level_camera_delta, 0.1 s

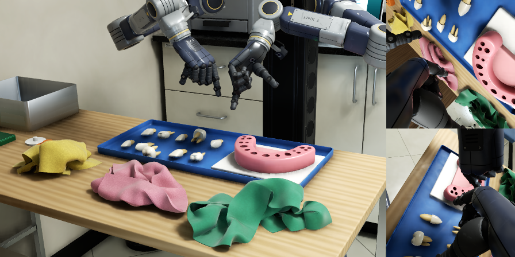R 3 390 1447, -5 98 19, 80 15 -58, 72, tips 15 -12 123, 15 106 124, 6 44 75, -10 40 66, -21 39 60. L 133 383 1326, 13 50 -86, 85 -50 -16, 72, tips 15 12 123, 15 -106 124, 6 -44 74, -10 -40 66, -21 -39 60. Base. Camera 560, -1 33 94, 100 4 0

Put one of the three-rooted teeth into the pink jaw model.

R496502512502489493499t500500500i500500500m500499500r500500500l500500500 L500500500500500500499t500500500i500500500m500500500r500500500l500500500 B500500500
